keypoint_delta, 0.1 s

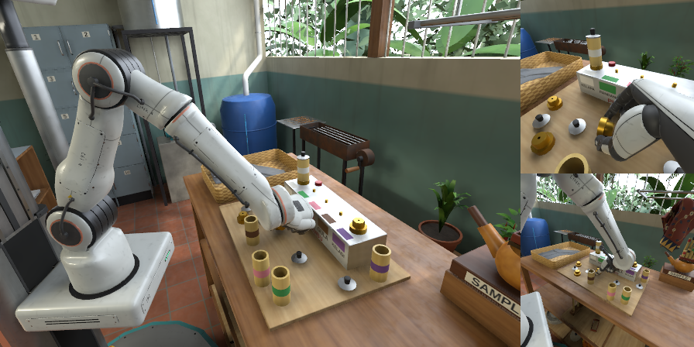R 24 519 746, -32 81 50, 83 -2 56, 20, tips 21 40 176, 22 100 178, 9 62 92, -14 58 83, -31 58 75. Base. Camera 568, -3 42 91, 100 7 0

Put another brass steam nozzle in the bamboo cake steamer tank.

R486476526539518492511512480t501514497i501486498m500501497r500502497l500500498 B500500500
